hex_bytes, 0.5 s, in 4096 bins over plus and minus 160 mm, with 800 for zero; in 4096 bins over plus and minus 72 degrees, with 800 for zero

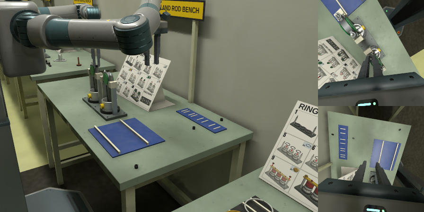R -27 276 1166, 0 100 0, -83 1 -56, 36. L -335 366 1477, 0 100 -1, -99 0 -10, 12. Base. Camera 604, 0 38 92, 100 -1 0

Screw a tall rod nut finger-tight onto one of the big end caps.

800800800800800800B857FE7FC8097F47FEE10FFA800800800
